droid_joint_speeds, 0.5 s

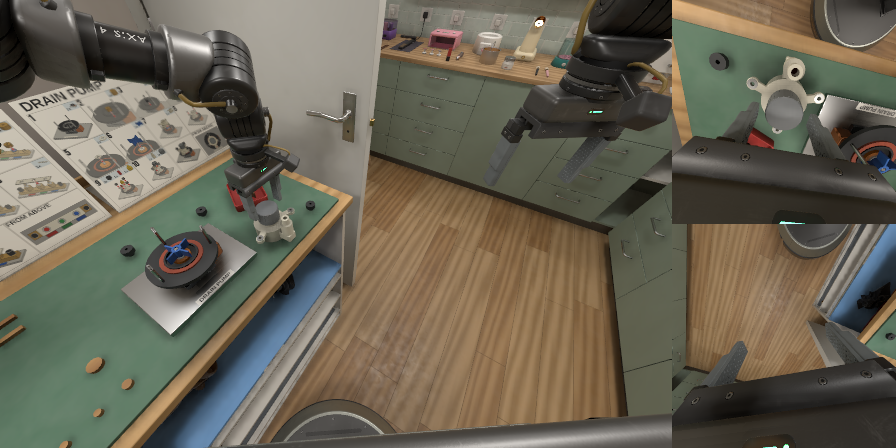R joints -29 140 53 117 -77 42 157, 424 -318 1125, 0 0 -100, 0 100 0, 110. L joints 120 11 -125 92 -61 28 -137, 559 132 960, 0 0 -100, -81 59 0, 68. Torso joints 666. Camera 128 -5 1360, 67 -4 -74, -6 -100 0

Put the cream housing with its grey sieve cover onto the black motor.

[0.00, 0.00, 0.00, 0.00, 0.00, 0.00, 0.00, 0.00, -0.07, 0.00, -0.01, 0.01, 0.03, -0.07, 0.02, 0.39, 0.000]
